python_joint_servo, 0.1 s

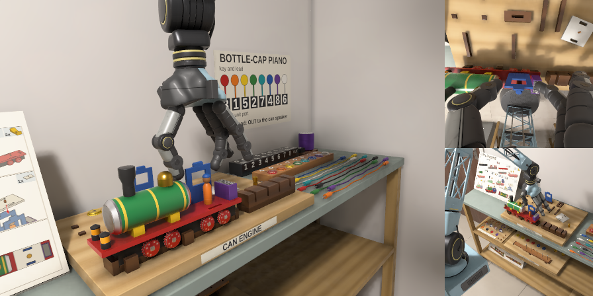R joints -30 43 -26 104 28 41 71, 707 121 148, -1 1 -100, 11 -99 -1, 66, tips 0 -46 176, 30 110 169, 0 44 178, -30 108 169. Torso joints 595. Camera 229 402 280, 80 -57 -19, -59 -81 -6
arm.servo_j([-0.520, 0.749, -0.455, 1.811, 0.495, 0.711, 1.246])
arm.gripper.move(0.066)
arm.move_thumb(0.000, -0.046, 0.176)
arm.move_index(0.030, 0.110, 0.169)
arm.move_middle(0.000, 0.044, 0.178)
arm.move_ring(-0.030, 0.108, 0.169)
torso.move(0.595)

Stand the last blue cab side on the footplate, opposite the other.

arm.servo_j([-0.524, 0.738, -0.461, 1.811, 0.489, 0.721, 1.251])
arm.gripper.move(0.067)
arm.move_index(0.030, 0.123, 0.158)
arm.move_ring(-0.030, 0.122, 0.159)
